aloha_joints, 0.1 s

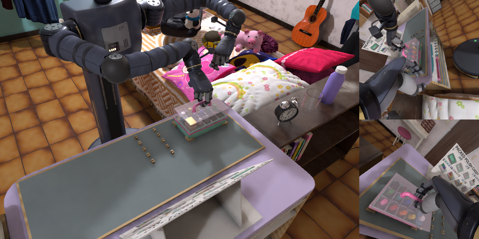R joints 92 -6 -95 85 55 -95 101, 520 126 134, 2 -4 -100, 98 -18 2, 8, tips 14 34 124, 23 57 125, 6 57 126, -10 43 56, -22 42 51. L joints 70 89 -68 112 121 -71 -57, 401 351 160, 0 1 -100, -26 97 0, 24, tips 15 -27 124, 24 -66 125, 6 -66 125, -10 -40 66, -21 -39 60. Torso joints 683. Base. Camera 1075 -532 831, -53 51 -68, 67 74 3
[1.227, 1.555, -1.180, 1.952, 2.107, -1.235, -0.995, 0.25, 0.015, -0.027, 0.124, 0.024, -0.066, 0.125, 0.006, -0.066, 0.125, -0.010, -0.040, 0.066, -0.021, -0.039, 0.060, 1.607, -0.103, -1.656, 1.487, 0.965, -1.656, 1.757, 0.08, 0.014, 0.034, 0.124, 0.023, 0.057, 0.125, 0.006, 0.057, 0.126, -0.010, 0.043, 0.056, -0.022, 0.042, 0.051, 0.683, 0.000, 0.000, 0.000]

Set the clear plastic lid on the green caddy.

[1.226, 1.556, -1.181, 1.951, 2.108, -1.234, -0.997, 0.25, 0.015, -0.027, 0.124, 0.024, -0.066, 0.125, 0.006, -0.066, 0.125, -0.010, -0.040, 0.066, -0.021, -0.039, 0.059, 1.596, -0.103, -1.664, 1.486, 0.955, -1.650, 1.762, 0.00, 0.015, 0.042, 0.122, 0.022, 0.052, 0.124, 0.006, 0.053, 0.124, -0.010, 0.042, 0.056, -0.022, 0.042, 0.051, 0.683, 0.000, 0.000, 0.000]
